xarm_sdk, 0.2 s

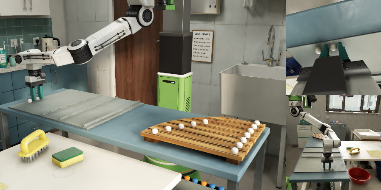R 651 -458 21, 0 0 -100, -100 1 0, 33. Base. Camera 1669 876 470, -81 -52 -27, -54 84 0
arm.set_servo_cartesian([650.7, -458.0, 21.4, 179.8, 0.2, -90.4])
arm.set_gripper_position(298)
base.move(0.0, 0.0, 0.0)

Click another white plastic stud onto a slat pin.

arm.set_servo_cartesian([651.0, -458.0, 21.8, 179.8, 0.2, -90.4])
arm.set_gripper_position(0)
base.move(-0.1, 0.0, 0.0)
